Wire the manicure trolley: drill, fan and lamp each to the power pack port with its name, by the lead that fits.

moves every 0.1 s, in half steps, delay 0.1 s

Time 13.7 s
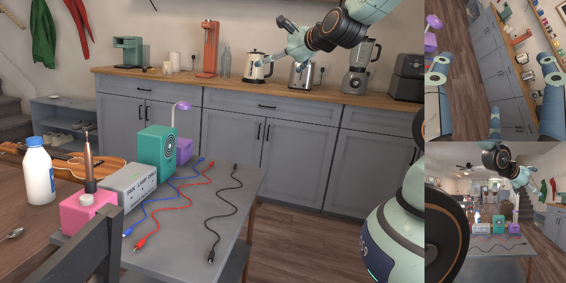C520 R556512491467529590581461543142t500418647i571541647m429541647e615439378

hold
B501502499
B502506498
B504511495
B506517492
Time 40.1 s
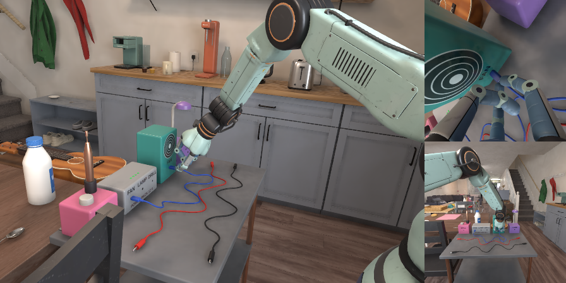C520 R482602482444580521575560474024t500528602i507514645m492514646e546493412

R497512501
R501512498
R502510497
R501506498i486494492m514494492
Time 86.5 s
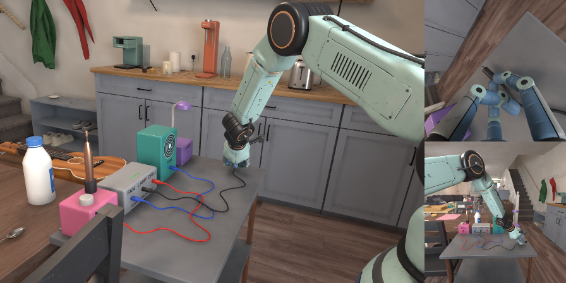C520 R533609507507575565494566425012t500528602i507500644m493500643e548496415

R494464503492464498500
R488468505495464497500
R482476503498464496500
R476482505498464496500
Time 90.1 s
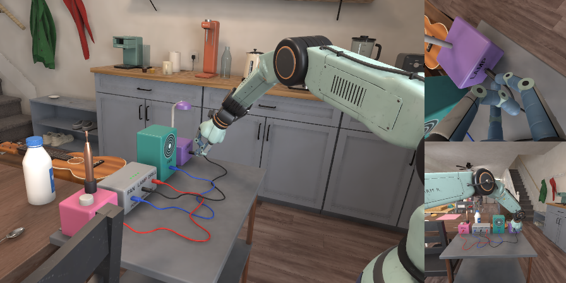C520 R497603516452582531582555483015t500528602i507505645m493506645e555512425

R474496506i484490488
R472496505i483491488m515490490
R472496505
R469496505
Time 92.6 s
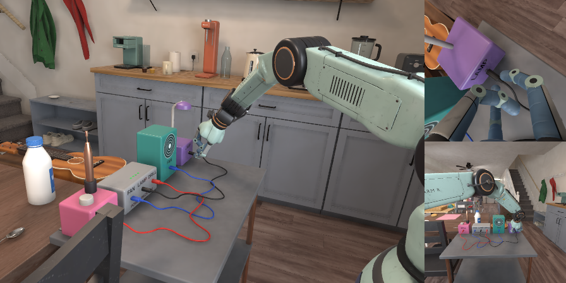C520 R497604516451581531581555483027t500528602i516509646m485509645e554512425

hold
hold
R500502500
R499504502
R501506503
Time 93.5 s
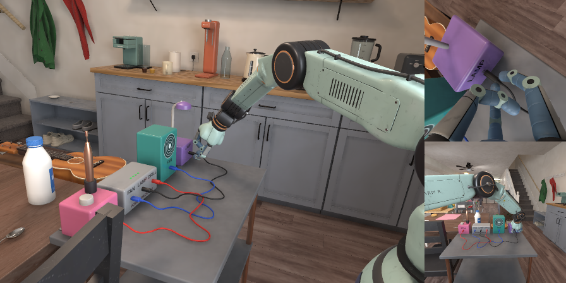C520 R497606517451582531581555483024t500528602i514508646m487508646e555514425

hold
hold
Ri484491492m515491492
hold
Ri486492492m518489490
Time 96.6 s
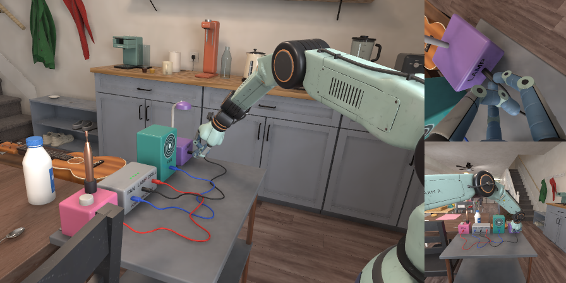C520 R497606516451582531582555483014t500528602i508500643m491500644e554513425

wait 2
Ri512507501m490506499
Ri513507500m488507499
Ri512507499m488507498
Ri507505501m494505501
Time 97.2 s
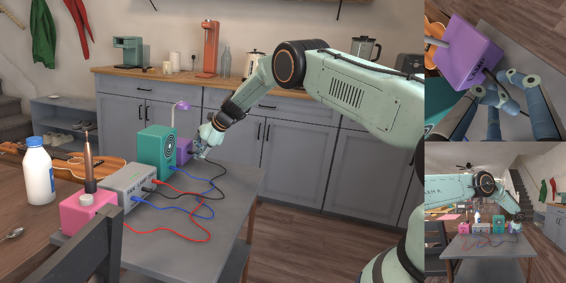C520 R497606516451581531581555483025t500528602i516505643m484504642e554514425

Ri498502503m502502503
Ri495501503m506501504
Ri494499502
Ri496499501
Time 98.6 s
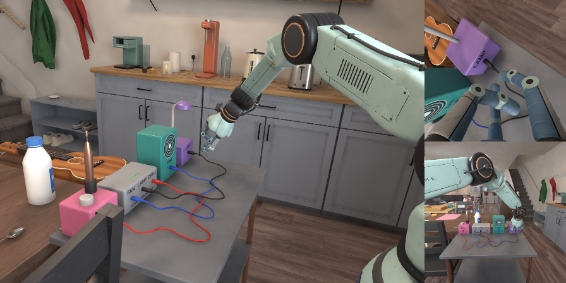C520 R505594511451581531581556483024t500528602i514507647m486508646e558497421

R556438447
R553440448
R545448454500500500500
R534460465
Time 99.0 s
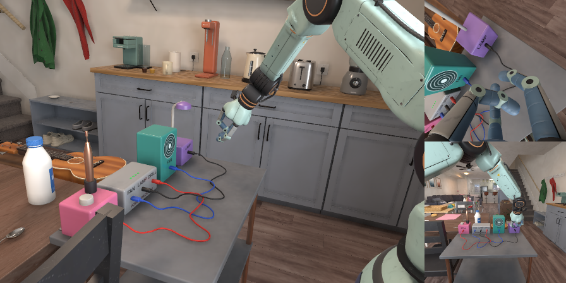C520 R517580500451582531582555483024t500528602i514507647m486508646e564478412

R526472476500500500500
R516482484
R507492492
R504498498
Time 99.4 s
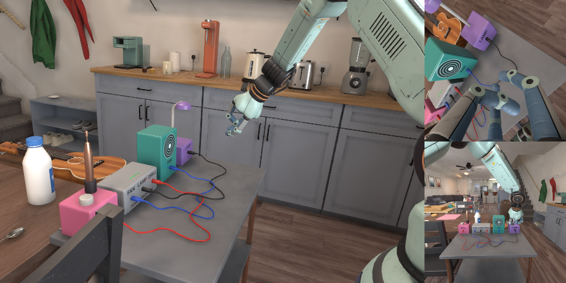C520 R523573494451581531581556483024t500528602i514507647m486508646e567470407

hold
R500500500
hold
hold
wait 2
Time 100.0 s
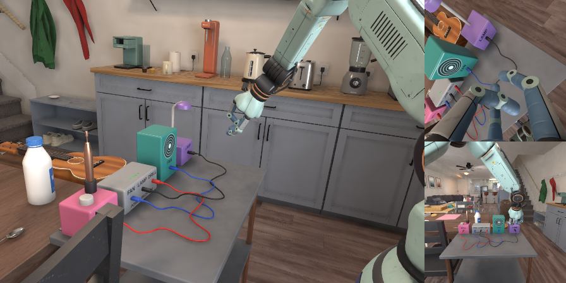C520 R523573494451581531581555483024t500528602i514507647m486508646e567469406

hold
hold
hold
hold
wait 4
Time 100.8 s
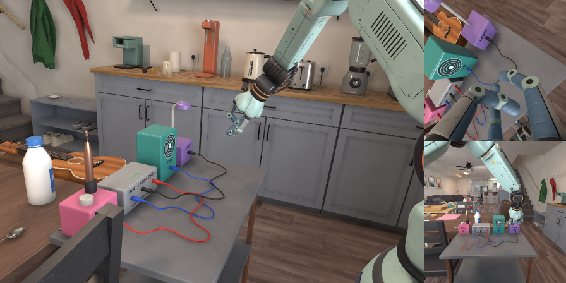C520 R523573494451581531581555483024t500528602i514507647m486508646e567469406

done
